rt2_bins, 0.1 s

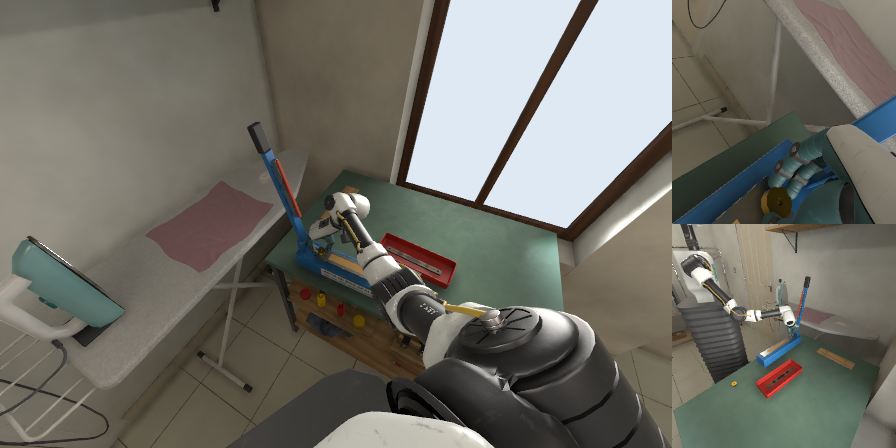R 542 -295 96, 0 0 -100, 60 80 0, 19, tips 15 30 124, 24 64 125, 5 64 125, -10 41 59, -21 40 54. Base. Head -33 46. Camera 60 -47 793, 58 -37 -72, -54 -84 0

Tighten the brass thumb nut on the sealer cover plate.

0 128 128 128 127 127 96 245 128 128 128 128 128 128 128 128 128 128 128 128 128 128 128 128 128 128 128 128
